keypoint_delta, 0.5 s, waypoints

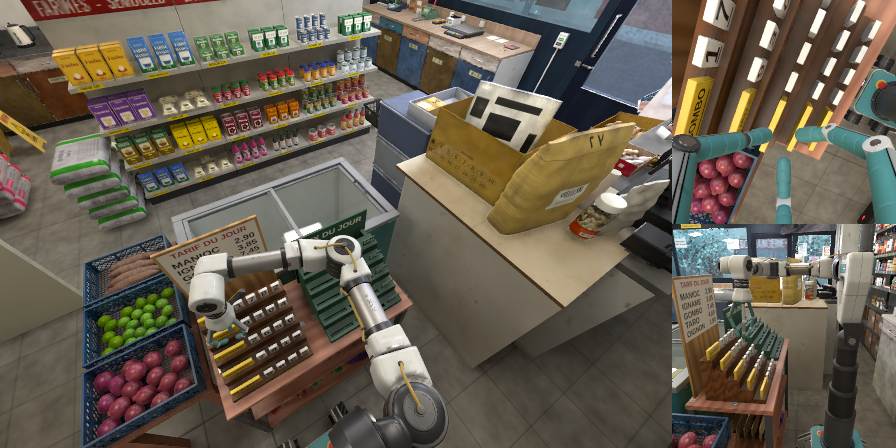R -341 909 304, -9 100 0, 40 3 -92, 28, tips 0 -20 200, 18 10 199, -18 10 199. Base. Camera 1189, 0 76 65, 100 0 0

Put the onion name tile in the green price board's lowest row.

R480511477501494525511503530t500500500i500500500m500500500 B500501500
